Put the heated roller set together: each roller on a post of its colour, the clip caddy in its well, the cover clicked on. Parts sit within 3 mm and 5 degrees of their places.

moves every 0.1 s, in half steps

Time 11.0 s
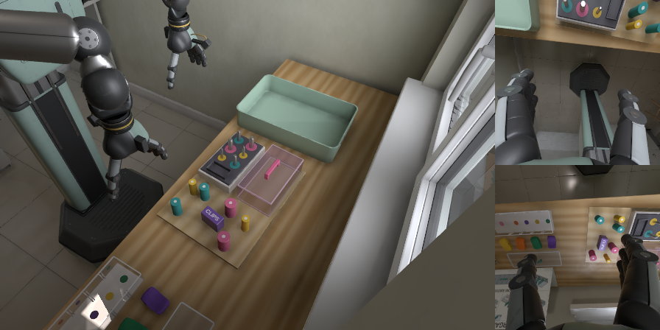C550 R443650369499600500547500588126t500425645i523574647m500574647r477574647e370560361 L459651472501600500454500411126t500576645i523426647m500426647r477426647e453559544

R498498501 L498498501
Li500498499r500498499
Li500490495r500490495
Li500486493r500486493
Li500480489r500480489
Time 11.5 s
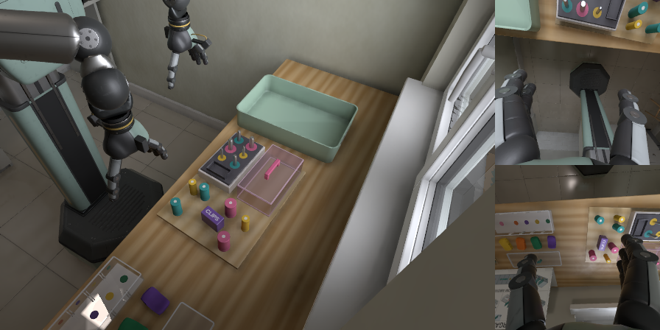C550 R443650369499600500547500588126t500425645i523574647m500574647r477574647e370560361 L460651472500600500454500411126t500576645i523416642m500426647r477416642e453559544

Li500485491r500485491
Li500487491r500487491
Li500491493r500491493
hold
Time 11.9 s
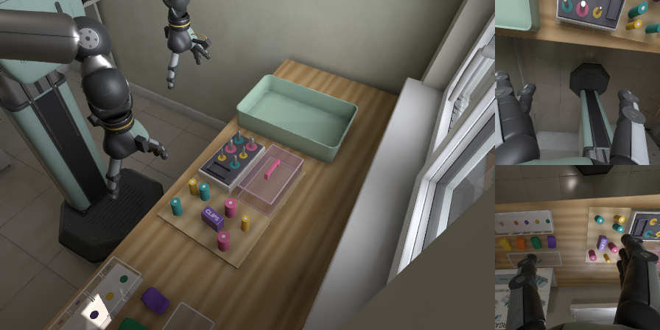C550 R443650369499600500547500588126t500425645i523574647m500574647r477574647e370560361 L460651472500600500454500411126t500576645i523401632m500426647r477401632e453559544

Li500497497r500497497
B503497500
Li500499499r500499499 B509489500
Li500498498r500498498 B518479500
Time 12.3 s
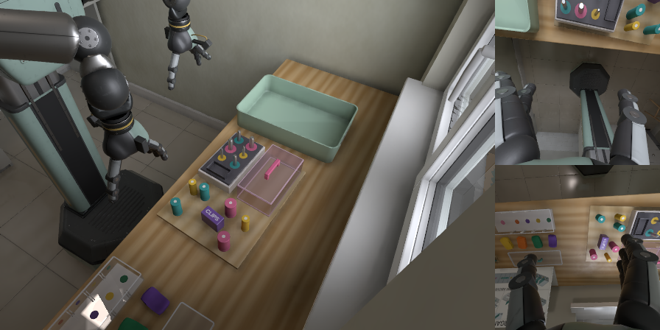C550 R444649366499600499547501588126t500425645i523574647m500574647r477574647e371560358 L460651469500600499454499411126t500576645i523400632m500426647r477400632e453559541

B527470500
Li500497497r500497497 B535462500
B539458500
Li500496496r500496496 B541455501
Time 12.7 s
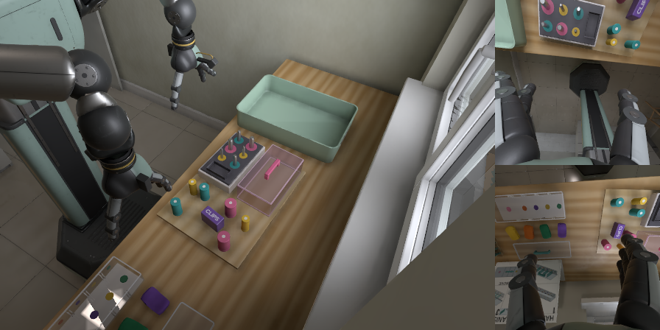C550 R450650342499600500547500588126t500425645i523574647m500574647r477574647e376561338 L466651445500600500453500411126t500576645i523400632m500426647r477400632e459559520

B541454501
Li500497498r500497498 B538458500
B533463500
B527470500
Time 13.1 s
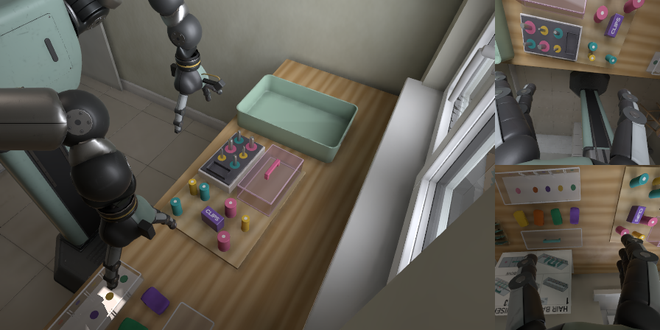C550 R456650319499600500547500588126t500425645i523574647m500574647r477574647e382560314 L472651423500600500454500411126t500576645i523398630m500426647r477398630e464559497

B518480500
B509490500
hold
hold
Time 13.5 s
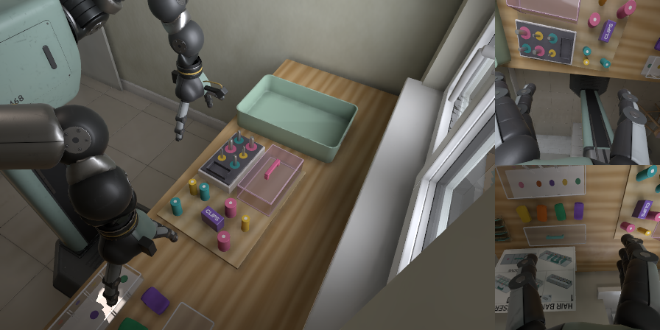C550 R457650315499600500547500588126t500425645i523574647m500574647r477574647e384560307 L473651418501600500454500411126t500576645i523398629m500426647r477398629e466559491

hold
hold
hold
hold
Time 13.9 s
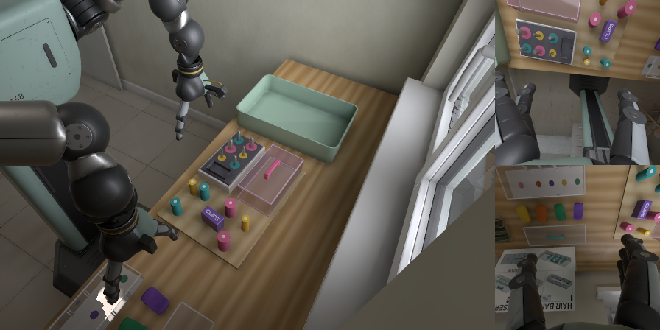C550 R457650315499600500547500588126t500425645i523574647m500574647r477574647e384561307 L473651418500600500454500411126t500576645i523398629m500426647r477398629e466559490

hold
hold
hold
R472498501 L492512492t500499500m500501500
